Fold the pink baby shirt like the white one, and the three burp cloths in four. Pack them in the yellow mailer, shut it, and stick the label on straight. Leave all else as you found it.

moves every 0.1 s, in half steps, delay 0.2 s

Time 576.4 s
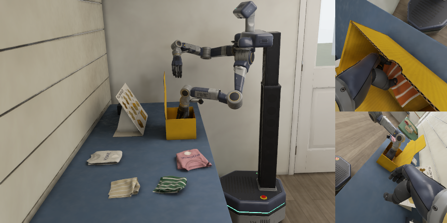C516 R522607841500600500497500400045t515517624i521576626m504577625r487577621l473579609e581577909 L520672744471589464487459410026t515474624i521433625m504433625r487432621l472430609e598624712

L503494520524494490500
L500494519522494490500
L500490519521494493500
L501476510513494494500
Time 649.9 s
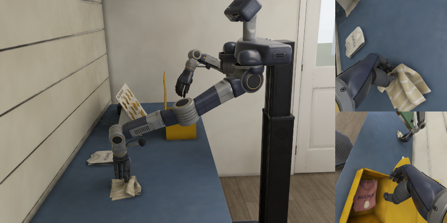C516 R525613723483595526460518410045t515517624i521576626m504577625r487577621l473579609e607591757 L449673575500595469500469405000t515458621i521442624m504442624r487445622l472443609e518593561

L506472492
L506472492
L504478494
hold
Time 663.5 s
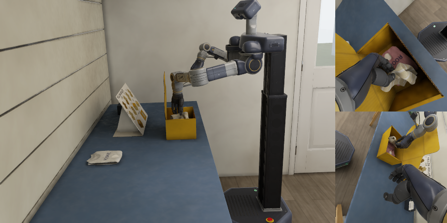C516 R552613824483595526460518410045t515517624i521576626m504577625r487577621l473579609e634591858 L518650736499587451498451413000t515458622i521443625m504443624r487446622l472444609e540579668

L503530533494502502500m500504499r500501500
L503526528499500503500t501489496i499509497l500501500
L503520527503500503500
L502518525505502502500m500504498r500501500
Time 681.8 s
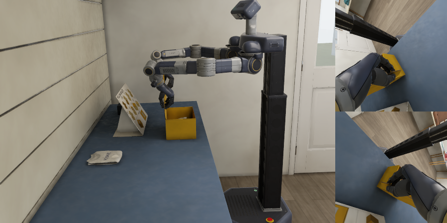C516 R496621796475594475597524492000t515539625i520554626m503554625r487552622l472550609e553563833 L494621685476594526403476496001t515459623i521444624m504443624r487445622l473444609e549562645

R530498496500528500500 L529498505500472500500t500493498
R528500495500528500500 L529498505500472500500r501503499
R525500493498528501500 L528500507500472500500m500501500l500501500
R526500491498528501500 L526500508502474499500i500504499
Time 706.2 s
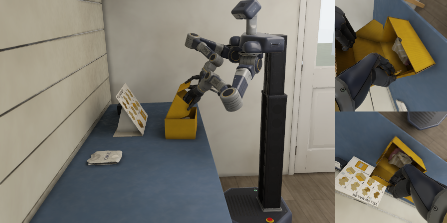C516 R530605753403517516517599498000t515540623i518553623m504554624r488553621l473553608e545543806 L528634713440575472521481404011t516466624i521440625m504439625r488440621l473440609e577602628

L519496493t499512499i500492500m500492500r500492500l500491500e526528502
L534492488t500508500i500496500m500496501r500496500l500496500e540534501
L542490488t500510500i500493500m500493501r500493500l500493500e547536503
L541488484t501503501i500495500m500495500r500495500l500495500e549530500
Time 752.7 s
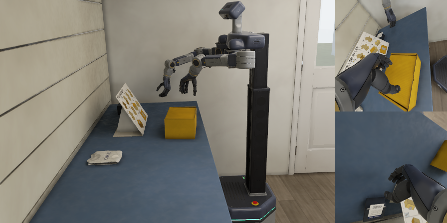C516 R481644865423561518551577462036t515521624i521572626m504573625r488573621l472575609e567576904 L533616737500600500556500417070t515496624i521410625m504410625r487410622l472409609e600558659

R478514499515478514500t501506499i500496499
R479512501515478514500t500500501i500500501r500499500
R479512501515478512500t500503500i500498500
R479512501515478512500t500508498i500495499m500498499r500498500l500499500
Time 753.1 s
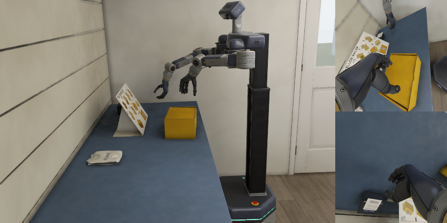C516 R476647864414550512548586480029t515526624i521568625m504571625r488571621l472573609e566577902 L533616737500600500556500417070t515496624i521410625m504410625r487410622l472409609e600558659

R478512499515480514500t500499500i500501500m500498500
R479512501515482512500i500502500m500499500
R489508499509488508500
hold
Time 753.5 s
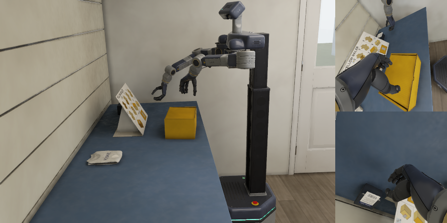C516 R471649864410542504542591495025t515528623i521567625m504569625r488570621l472572609e564578901 L533616737500600500556500417070t515496624i521410625m504410625r487410622l472409609e600558659

R503498501
hold
R498500501l501499500
R479510501500500506500t500504500i500498500m500499500
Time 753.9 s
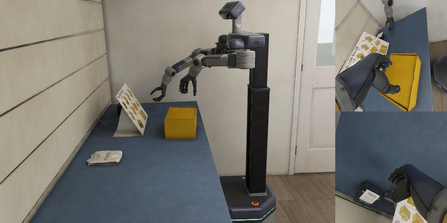C516 R470650864409540502540592499029t515525624i521569625m504569625r488570621l472572609e564579901 L534616737500600500556500417070t515496624i521410625m504410625r487410622l472409609e600558659

R456520500500500513500t500499500i500501500m500501500r500499500
R447524499501500515500t500506499i500497500m500499500
R447524499501500516500t500499500i500501500m500501500l500499500
R448524501501500516500t500505500i500497500m500499500
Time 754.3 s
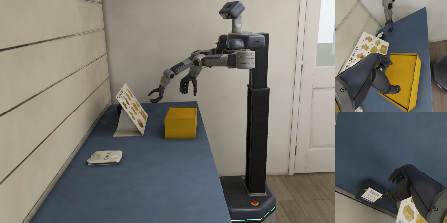C516 R463653864406535502535594499028t515526624i521569625m504569625r488569621l473571609e562581899 L534616737500600500556500417070t515496624i521410625m504410625r487410622l472409609e600558659

R448524501500500517500t500498501i501500500m500498500r500499500
R447524499500500517500t500503500i500497500m500499500l500499500
R451522500501500515500t500498500i500501500m500499500
R470512500501500510500t500498500
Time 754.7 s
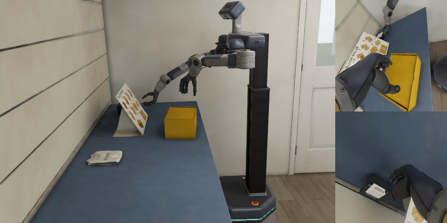C516 R449659864402522502522598500024t515528624i521567625m504568625r488568621l473570609e555590891 L534616737500600500556500417070t515496624i521410625m504410625r487410622l472409609e600558659

Ri500501500
hold
R503498501
hold
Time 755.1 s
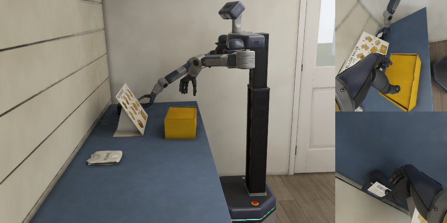C516 R445660864402517502517598500026t515526624i521567625m504568625r488568621l473570609e554593888 L533616737500600500556500417070t515496624i521410625m504410625r487410622l472409609e600558659

R500500500t500501500
R490504501499500504500t500505499i500498500m500499500
R480508505499500511500t500501500i500499500r500499500l500499500
R478510503500500513500t500504499i500498500
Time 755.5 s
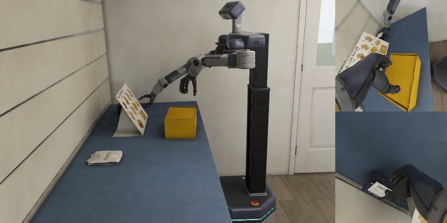C516 R444661865401516502516599500024t515528624i521567625m504568625r488568621l473570609e553594888 L533616737500600500556500417070t515496624i521410625m504410625r487410622l472409609e600558659

R479510505499500511500t500500501m500498500r500498500l500498500
R478508503t500504499i500497499m500499500
R480502503t500500501i500498500m500498500r500497500l500497500
R479498501t500504499i500498500m500499500
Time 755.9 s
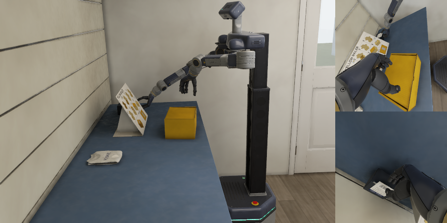C516 R438663865400509502509600500020t515530624i521564625m504566625r488566621l473568609e551597883 L533616737500600500556500417070t515496624i521410625m504410625r487410622l472409609e600558659

R481498500t501512496i500494498m500497499
R489498499t500502500i500499500m500499500
Rt501507498i500496499m500498499
Rt500495502i500503501m500501501
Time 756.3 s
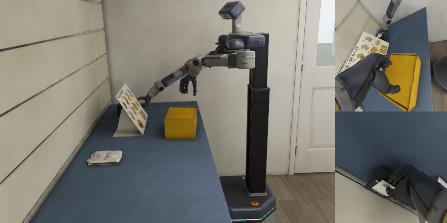C516 R434663865400509502509600500008t516538622i521560624m504564624r488564621l473566609e548596880 L533616737500600500556500417070t515496624i521410625m504410625r487410622l472409609e600558659

Rt500495502i500501501m500498501r500498500l500498500
Rt500499500i500501500m500500501
Rt499499501i500499501m500497500r500498500l500497500
Rt500504499i500498499m500499499r500498500l500497500
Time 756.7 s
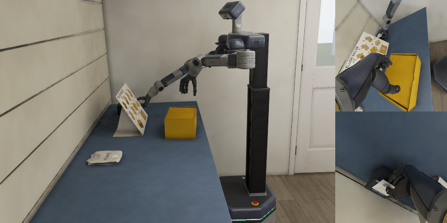C516 R434663866400509502509600500013t515534624i521562625m504563625r488563621l472565609e548596880 L534616737500600500556500417070t515496624i521410625m504410625r487410622l472409609e600558659

Rt501512496i500494498m500496498l500498500
Rt500502500i500498500m500499500
Rt501508497i500495499m500497499
Rt502516493i499492497m500495498r500495500l500496500
Rt502516493
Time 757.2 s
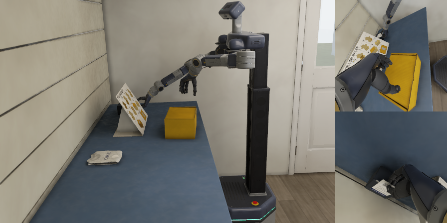C516 R434663866400509502509600500004t516540623i521558624m504560624r488560621l472562609e548596880 L534616737500600500556500417070t515496624i521410625m504410625r487410622l472409609e600558659

Rt502516493i500493497m500497499
Rt502517492i500493497m500498500
Rt502518492i500491497m500497500r500499500l500499500
R504504501500500500500m500497499l500498500
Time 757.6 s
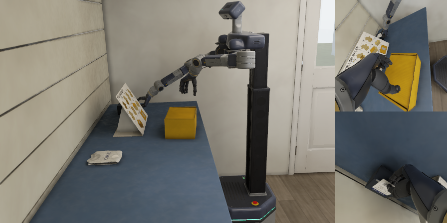C516 R433662865400509502509600500000t516543621i521554623m504556623r488556621l472558609e547596880 L534616737500600500556500417070t515496624i521410625m504410625r487410622l472409609e600558659

Rt502518492i499490497m500497499r500498500
Rt502519491i499490496m500496499l500498500
Ri499489496r500498500l500498500
Rt502520491
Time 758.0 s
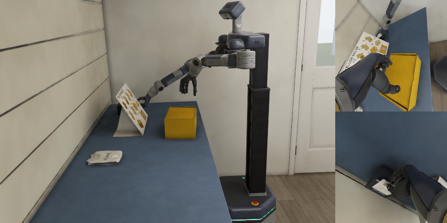C516 R434662866400509502509600500000t516544622i520554624m504555623r488554621l472556609e548596880 L534616737500600500556500417070t515496624i521410625m504410625r487410622l472409609e600558659

Rm501496498
hold
hold
R504498501
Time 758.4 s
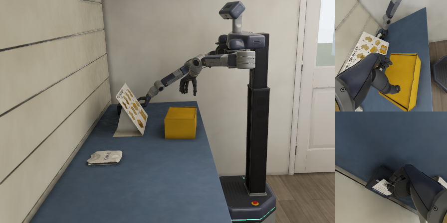C516 R434662866400509502509600500000t516543622i520553624m504554624r488553621l472554609e548596880 L534616737500600500556500417070t515496624i521410625m504410625r487410622l472409609e600558659

R506496500
R508494499t503521490i500488495m500495498r500499500l500499500
R511490501
R515486499
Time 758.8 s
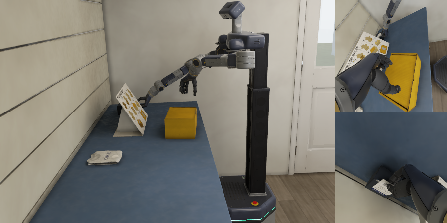C516 R434662866400509502509600500000t516544622i520554624m505555624r488553621l472554609e548595880 L533616737500600500556500417070t515496624i521410625m504410625r487410622l472409609e600558659

R516484499
R513486500t502520491i500486494m500493497r500499500e503490509
R511488501
R509490501
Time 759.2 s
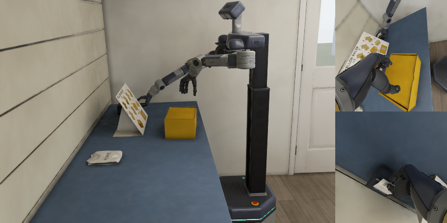C516 R436660865400509502509600500000t516545622i520554624m504555624r488552621l472554609e550594883 L534616737500600500556500417070t515496624i521410625m504410625r487410622l472409609e600558659

R509490501
R508492499
hold
hold
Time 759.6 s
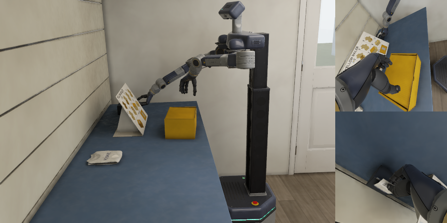C516 R438658866400509502509600500000t516545622i520554625m504554624r488551621l472554609e551593885 L533616737500600500556500417070t515496624i521410625m504410625r487410622l472409609e600558659

hold
R506486500
R512472498
R516466499
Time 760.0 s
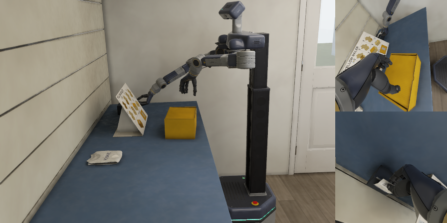C516 R438657865400509502509600500000t516545622i520554625m504554624r488551621l472554609e552593886 L533616737500600500556500417070t515496624i521410625m504410625r487410622l472409609e600558659

R517466500
R515468499
R515466499
R521456495
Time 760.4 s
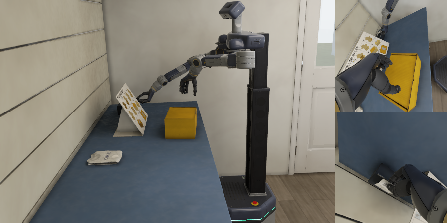C516 R441650865400509502509600500000t516545622i520554625m504554624r488551621l472554609e555590890 L534616737500600500556500417070t515496624i521410625m504410625r487410622l472409609e600558659

R531446491499502498500e515468525
R537444483
R539448478501502497500
R540452474
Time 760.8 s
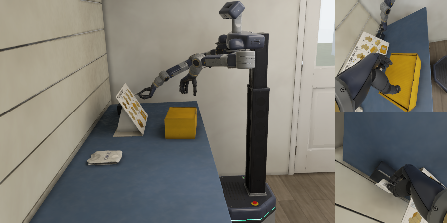C516 R446641864401510503510600500000t516545622i520554625m504554624r488551621l472554609e558584896 L533616737500600500556500417070t515496624i521410625m504410625r487410622l472409609e600558659

R540456469499502498500
R543462464
R543464460499502498500
R544470457e496482501
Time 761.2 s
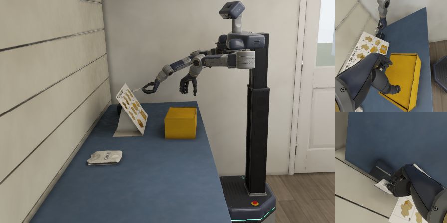C516 R454632859401512504512599500000t516545622i520554625m504554624r488551621l472554609e560581898 L534616737500600500556500417070t515496624i521410625m504410625r487410622l472409609e600558659

R544472455501500497500e493484498
R544476455501502497500e489492493
R545478453499502498500e489494493
R544480451499502498500
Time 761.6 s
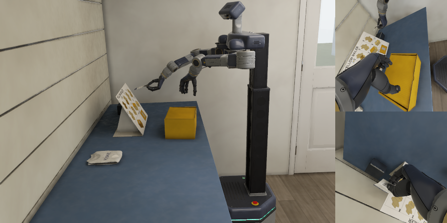C516 R463625849401513505513599500000t516545622i520554625m504554624r488551621l472554609e560578899 L534616737500600500556500417070t515496624i521410625m504410625r487410622l472409609e600558659

R543484452499502498500
R543486452499502498500
R544486449499502498500
R544488449501502497500
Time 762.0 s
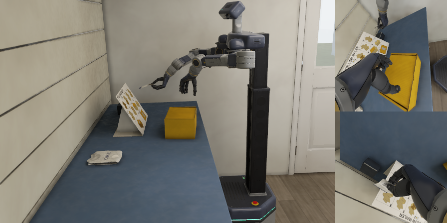C516 R473621839401515506515599499000t516545622i520554625m504554624r488551621l472554609e558577897 L534616737500600500556500417070t515496624i521410625m504410625r487410622l472409609e600558659

R541490452
R526494470499500498500
hold
hold
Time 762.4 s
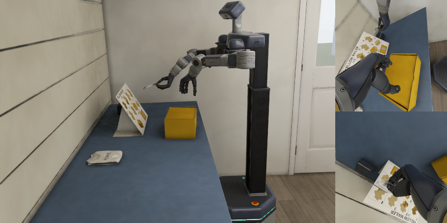C516 R483619827402517507517599499000t516545622i520554625m504554624r488551621l472554609e551578891 L533616737500600500556500417070t515496624i521410625m504410625r487410622l472409609e600558659

hold
hold
hold
R503500501
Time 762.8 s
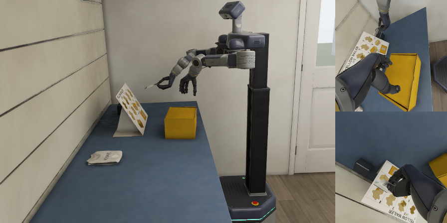C516 R483619827402517507517598499000t516545622i520554625m504554624r488551621l472554609e551578891 L533616737500600500556500417070t515496624i521410625m504410625r487410622l472409609e600558659

hold
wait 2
Rt501519491m500492496l500499500 B499502500
B494509500
R502498499 B488519499
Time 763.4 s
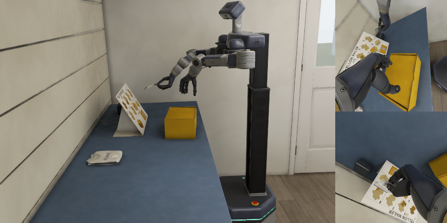C516 R483619827402517507517598499000t516545622i520554625m504554624r488551621l472553609e551578891 L533616737500600500556500417070t515496624i521410625m504410625r487410622l472409609e600558659

B482530499
B477538499
B472545499
B469550499
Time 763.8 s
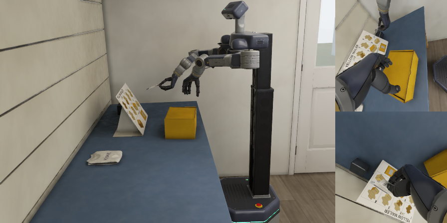C516 R490619815402518507518598499000t515544622i519554625m503554624r488551621l472553609e559578879 L540616726500600500555500417070t515496624i521410625m504410625r487410622l472409609e608558647

B467554499
B466555499
B466554499
B468552499
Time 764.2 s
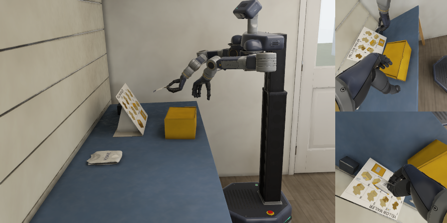C516 R502619795402517507517598499000t515544622i519554625m503554624r488551621l472553609e569578862 L553616705500600500555500417070t515496624i521410625m504410625r487410622l472409609e617558630

B471548499
B475542499
B479534499
B484525499
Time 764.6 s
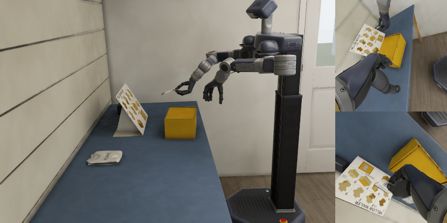C516 R517618770402517508517598499000t515544622i519554625m503554624r488551621l472553609e586578835 L567616680500600501555500416070t515496624i521410625m504410625r487410622l472409609e632558602

B490515500
B497506500
hold
hold
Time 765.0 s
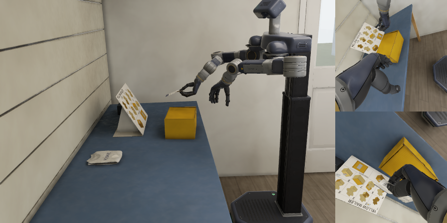C516 R522618763402517508517598499000t515544622i519554625m503554624r488551621l472553609e591578828 L572616673500600500555500416070t515496624i521410625m504410625r487410622l472409609e636558594

hold
hold
hold
hold
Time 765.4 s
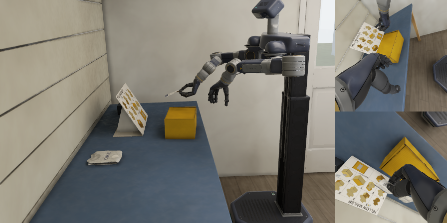C516 R521619764402518508518598499000t515544622i519554625m503554624r488551621l472553609e590578828 L570616674500600500555500416070t515496624i521410625m504410625r487410622l472409609e636558595

hold
hold
hold
R506502494 L480500509500506500500t500499500r500502500l500501500
